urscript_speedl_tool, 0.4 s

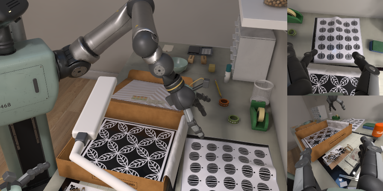R -239 641 546, 80 22 55, 54 10 -83, 126, tips 0 -75 145, 23 74 147, 0 74 147, -23 74 147. L 190 590 760, 58 80 -13, -24 1 -97, 95, tips 0 57 145, 23 -103 129, 0 -55 147, -23 -103 129. Camera 766, 0 54 84, 100 -1 0

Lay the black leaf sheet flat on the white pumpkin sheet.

speedl(in_tool([0.000, 0.000, -0.001, 0.00, 0.00, 0.00]), a=5) # right
rq_move(0) # right
set_thumb([0.000, 0.000, 0.000]) # right
set_index([0.000, 0.000, 0.000]) # right
set_middle([0.000, 0.000, 0.000]) # right
set_ring([0.000, 0.000, 0.000]) # right
speedl(in_tool([-0.197, 0.017, -0.102, -0.01, -0.11, 0.02]), a=5) # left
rq_move(13) # left
set_thumb([0.000, 0.034, 0.000]) # left
set_index([0.000, 0.000, 0.000]) # left
set_middle([0.000, -0.036, 0.000]) # left
set_ring([0.000, 0.000, 0.000]) # left
